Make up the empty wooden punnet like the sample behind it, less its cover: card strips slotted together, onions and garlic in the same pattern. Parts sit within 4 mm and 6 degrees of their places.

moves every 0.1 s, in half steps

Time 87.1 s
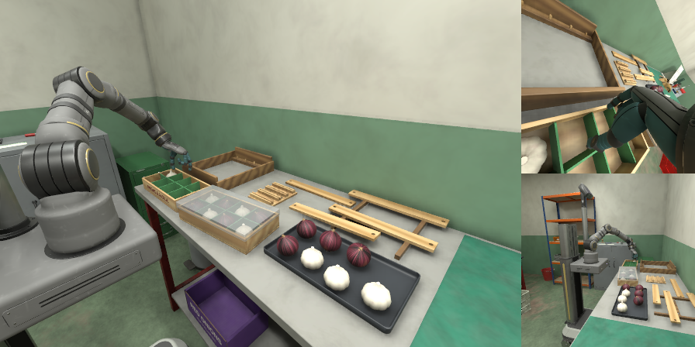C523 R420589481497600501598503478041t513503605i513575606m505537562e386505414

R595498412498528500500
R595498412498528500500
R596498410498528500500
R596498410498528498500
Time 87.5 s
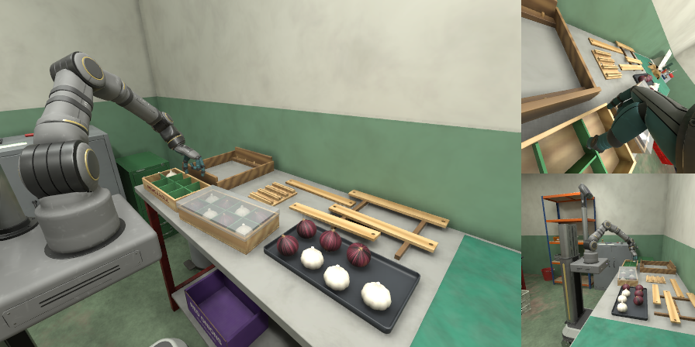C523 R437589465497600501592503461040t513503605i513575606m505537562e391498410

R594498410498528498500
R592498410500528500500
R592498408500528500500
R592496408500528500500
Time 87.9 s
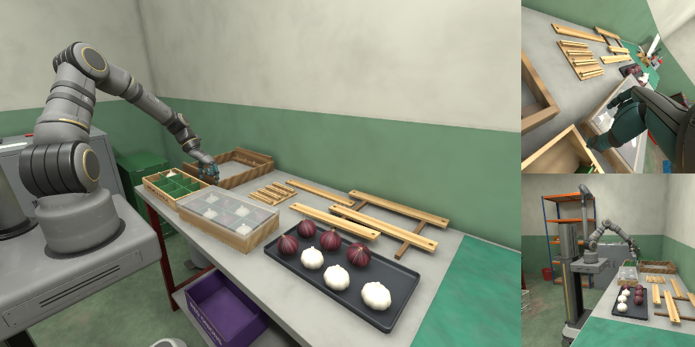C523 R451589451498600501585503448040t513503605i513575606m505537562e397494407

R592498406498528500500
R590498405498526500500
R590498405498526498500
R588498405500528498500
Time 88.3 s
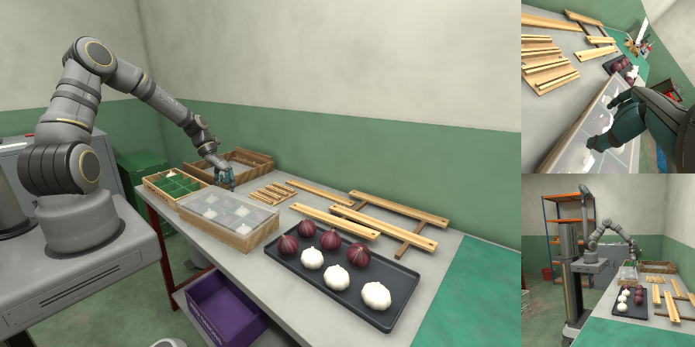C523 R469588432498600501574502433040t513503605i513575606m505537562e404492405

R589498403500528498500
R587498403500528500500
R587498403498528500500
R587498403498528500500
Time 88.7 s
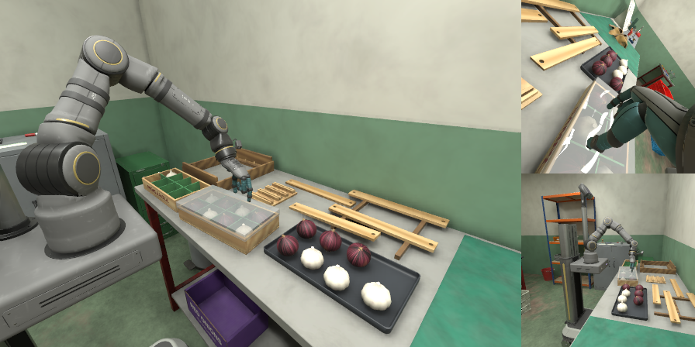C523 R485588415499600501561502421040t513503605i513575606m505537562e412493405

R585498402498528498500
R583498402500526498500
R583498400500526498500
R583498400500528500500
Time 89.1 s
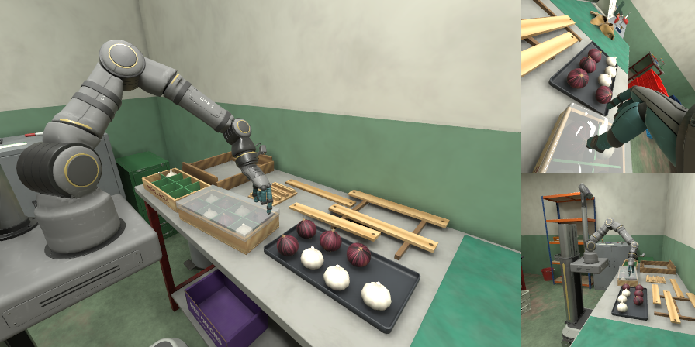C523 R498588399499600501548501412040t513503605i513575606m505537562e423496404

R581498400498528500500
R581498400498528500500
R579500399498528498500
R574504405500526498500
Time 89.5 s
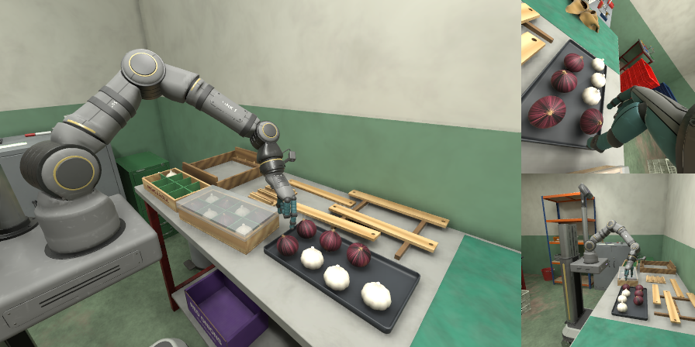C523 R514588379499600500530501405040t513503605i513575606m505537562e436501401

R567508414500524498500
R554516430500518498500
R541522446500514498500
R526526468500508500500
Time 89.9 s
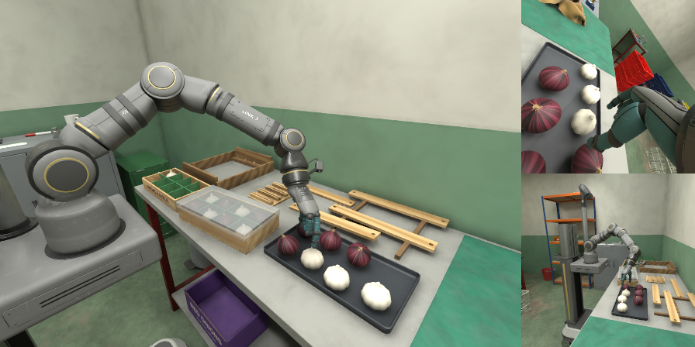C523 R525590366500600501517501401040t513503605i513575606m505537562e447508396

R512524486500504500500
R505516497
hold
hold
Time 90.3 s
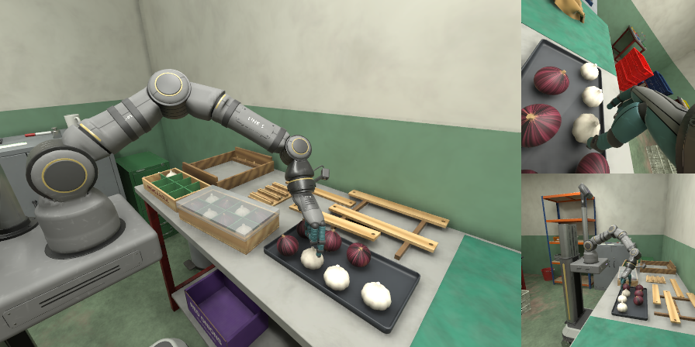C523 R526594364500600501515501401040t513503605i513575606m505537562e450511395

hold
hold
hold
R498500500
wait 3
R500504502494500499500
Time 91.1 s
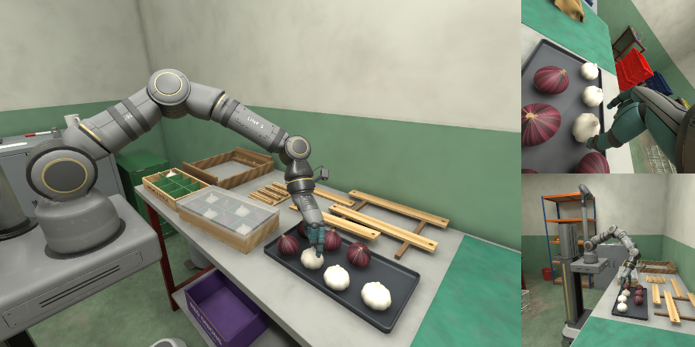C523 R526594364500600501515501401040t513503605i513575606m505537562e449511395

R501512504490500498500
R501524506488500498500
R501534504490500498500
R501538504
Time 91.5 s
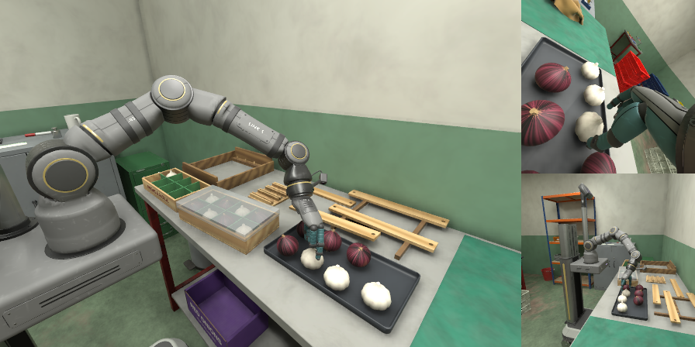C523 R526597364501600495515494401040t513503605i513575606m505537562e450515398

R502536502496500499500
R500528500
R500520498
R500510500
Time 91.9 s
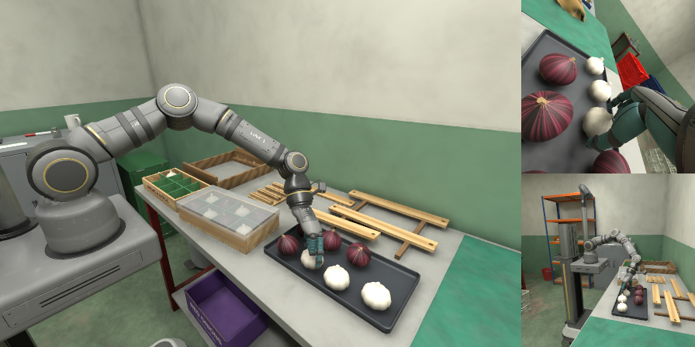C523 R526602364501600493515493401040t513503605i513575606m505537562e451519399

R500504500
hold
Rt500502500i500498500
Rt500504500i500496500
hold
Rt500503500i500496500
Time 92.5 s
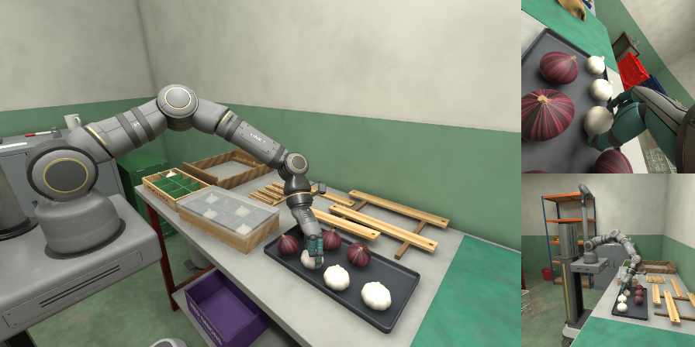C523 R526603364501600493515493401037t513505605i513572606m505537562e451519399

Rt500503500i500496500
Rt500503500i500496500
Rt500503500i500496500
Rt500499500i500499500
Rt500505500i501494500m500500499
Rt500511499i501489499m500500497
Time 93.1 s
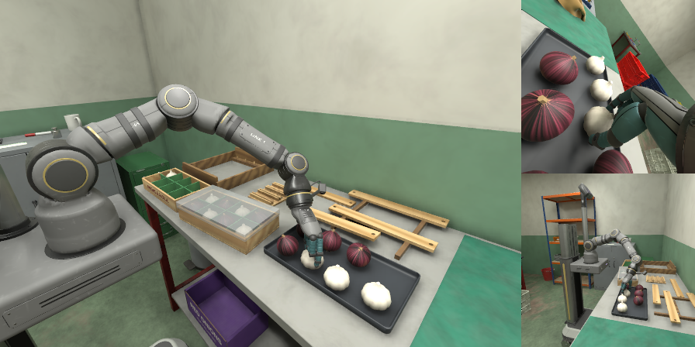C523 R526603364501600493515493401031t513508605i513567606m505537562e451519399

R500498500t500514499i501487498
R500486500t501513499m500500497
R500468500t501515498i501486497m500500497
R499444504t501516498i501486498
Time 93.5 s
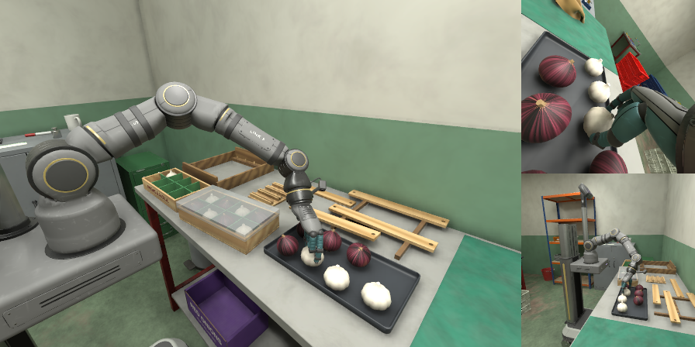C523 R526601364501600493515493401030t512509605i513566605m505537558e450518399

R496426512500498500500m500500497
R489418541500490500500e465446500
R478422571500482500500e452444510
R465442600500474500500m500500498
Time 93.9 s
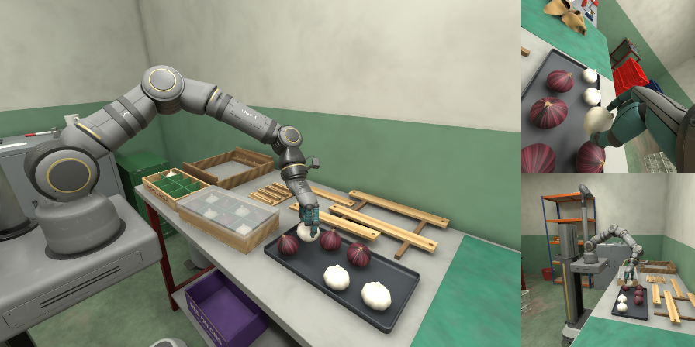C523 R525588371502600493521493402029t513510604i512566605m505537556e445509399

R457462613500472500500
R448480619500468502500
R442490618500468502500m500501498
R437496615500466502500
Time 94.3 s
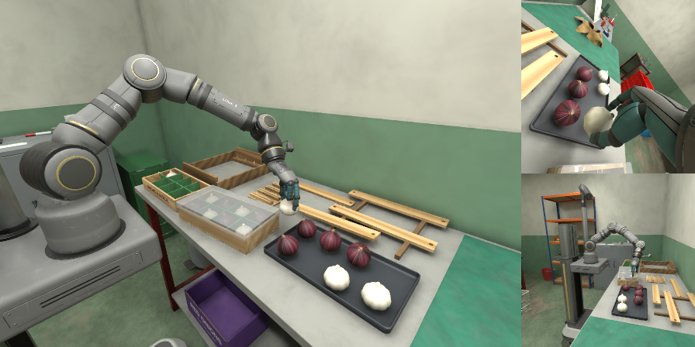C523 R515583394503600493541493409030t513510604i512566605m505538553e433503405

R431498612500466500500
R426500607500466500500
R420500604500466500500
R413500599500466500500
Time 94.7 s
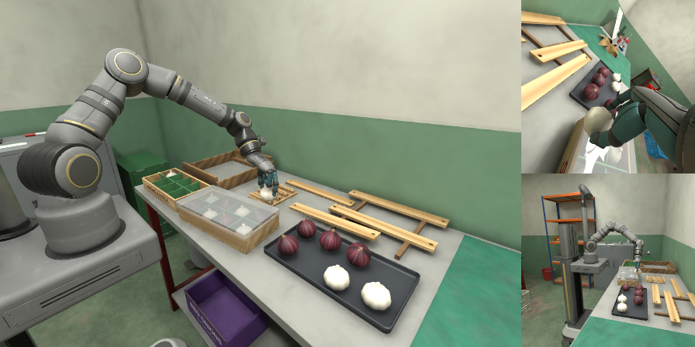C523 R503583411505600494558492419030t513510604i512566605m505538552e420499408

R408498594500466502500
R403498587502464502500
R399498583502464502500
R394498576500462500500
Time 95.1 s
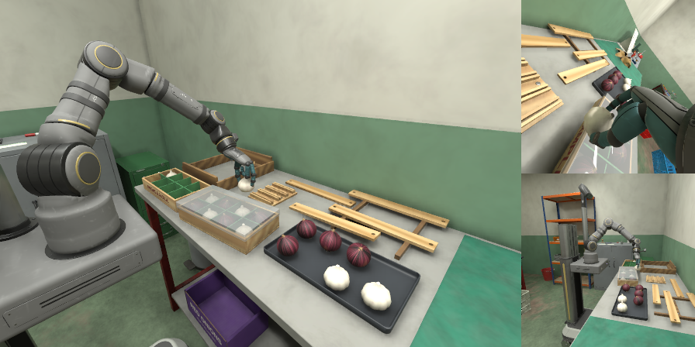C523 R483582430506600496576493435030t513510604i512566605m505538552e408495407

R389498571500462500500
R384498562500462500500
R381500556500462502500
R379500547500462502500
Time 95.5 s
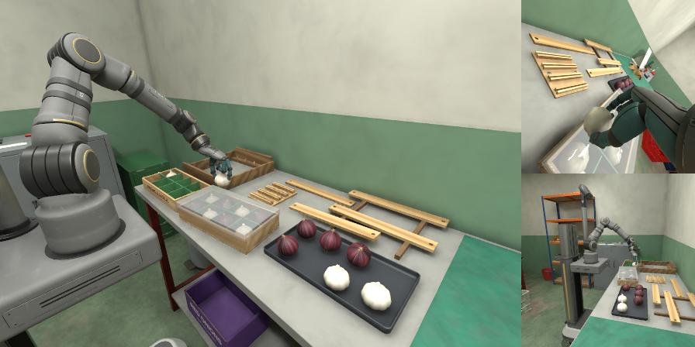C523 R465582440507600497588492453030t513510604i512566605m505538552e397491403

R377498543500460502500
R375498532500458500500
R374500524500458500500
R378506515500460500500
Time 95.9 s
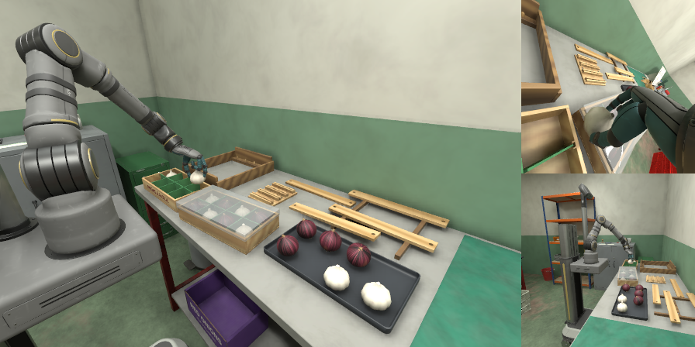C523 R442582447508600498597492477030t513510604i512566605m505538552e390487396

R389512508500464502500
R414524504500472502500
R443534501500480502500
R472536499
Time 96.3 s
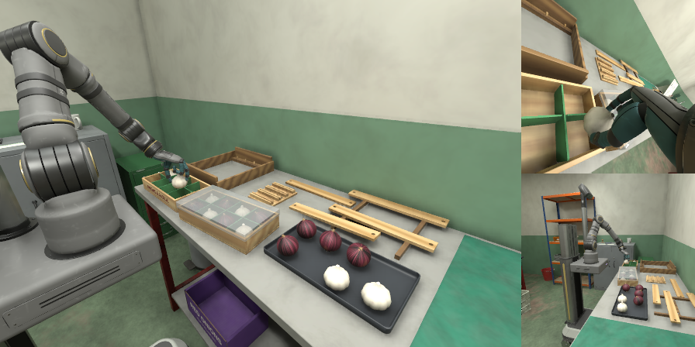C523 R425587448508600500600492497030t513510604i512566605m505538552e385486392

R490530498
R498518498
R502508498
hold
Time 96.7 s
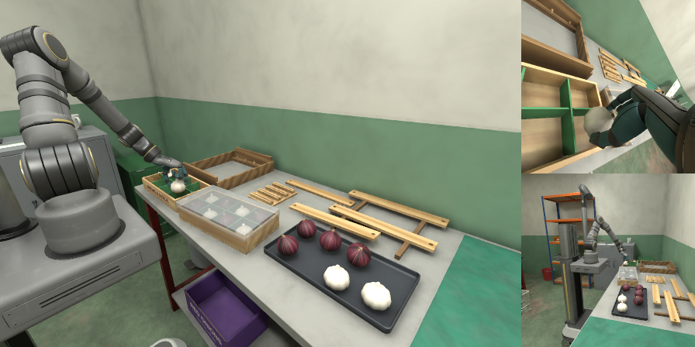C523 R424590448507600500600493498030t513510604i512566605m505538552e383488394

hold
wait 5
R505510497500498500500
R507522497
R505532497
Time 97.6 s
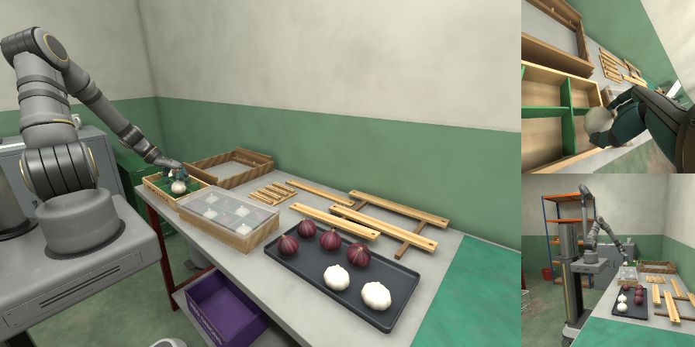C523 R424591448507600500600493498030t513510604i512566605m505538552e383488395

R502536498
R502536498
R502536498502500500500
R502532498
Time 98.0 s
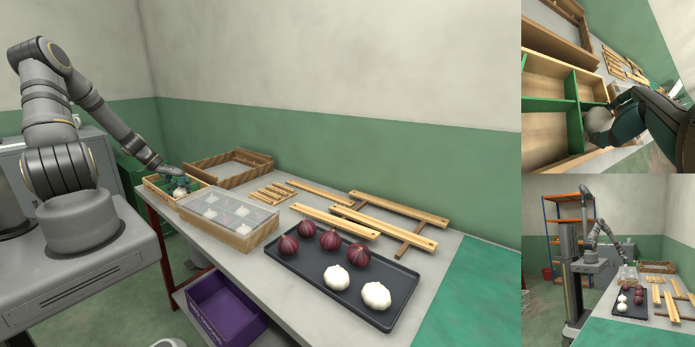C523 R424599448507600500600493498030t513510604i512566605m505538552e380492399

R502526498
R502520500
R502514500
hold
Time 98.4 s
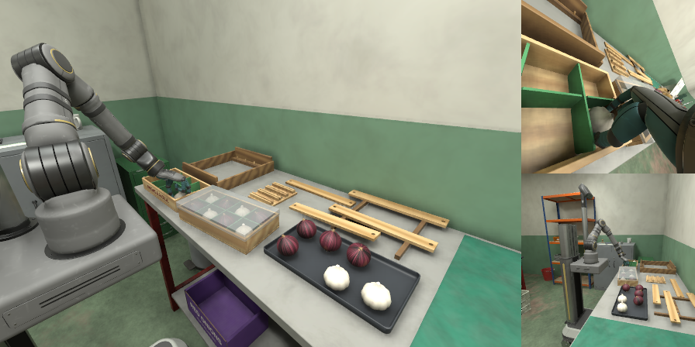C523 R424603448507600500600493498030t512510604i512567605m505538552e378495402

Rt501511499i501489499
Rt500504500i500496500
R502500498t500499500i500501500
R502496498t500499500i500501500
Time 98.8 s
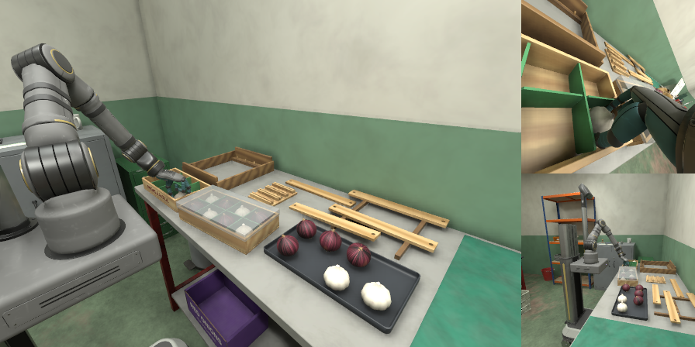C523 R424603448507600500600493498031t512509605i512568606m505538552e378495402

R502492498t500498500i500501500
R502486498t500498500i500502500
R502478498
R502464498t500499500
